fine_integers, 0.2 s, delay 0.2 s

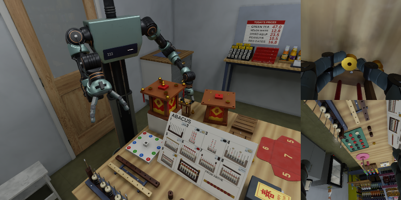R 541 -238 398, 56 0 -83, 0 100 0, 126, tips 0 -75 146, 12 74 147, -12 74 147. L 284 422 50, 6 -10 -99, 86 51 0, 15, tips 0 17 145, 12 -15 147, -12 -16 146. Base. Camera 1142 -350 795, -76 39 -52, 50 86 -8
54101,-23810,39791,12,25425,-27,12610,0,-7491,14557,1151,7366,14673,-1151,7366,14673,28424,42175,5006,14981,26440,-833,1534,0,1653,14459,1152,-1535,14650,-1151,-1649,14609,0,0,0

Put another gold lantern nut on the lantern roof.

54074,-23812,39814,12,25422,-29,12610,0,-7487,14559,1152,7360,14675,-1152,7360,14675,32803,44356,14853,13277,27636,-847,53,0,774,14128,1151,-745,14397,-1151,-1066,14436,-4,-5,4
